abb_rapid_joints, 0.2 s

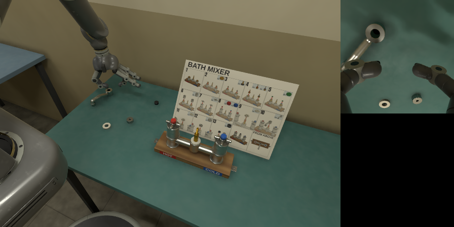R joints -28 57 -1 87 -17 42 75, 615 255 80, 4 -7 -100, 58 -81 8, 46, tips 0 -36 158, 30 125 157, 0 34 160, -30 124 157. Torso joints 907. Camera 72 -367 661, 62 34 -70, 49 -87 1
MoveAbsJ [-27.8,57.0,-1.4,87.0,-16.7,41.8,75.4], vmax, fine, tool0;
g_MoveTo 46.2;
Set_thumb [0.0,-36.0,157.7];
Set_index [30.3,124.8,156.8];
Set_middle [0.0,33.6,160.3];
Set_ring [-30.3,124.4,157.3];
Set_torso [906.8];

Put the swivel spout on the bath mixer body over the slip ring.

MoveAbsJ [-29.4,60.6,-0.4,81.5,-17.9,43.4,73.0], vmax, fine, tool0;
Set_thumb [0.0,-35.9,157.8];
Set_index [30.3,124.7,156.9];
Set_middle [0.0,33.1,160.2];
Set_ring [-30.3,123.8,157.6];
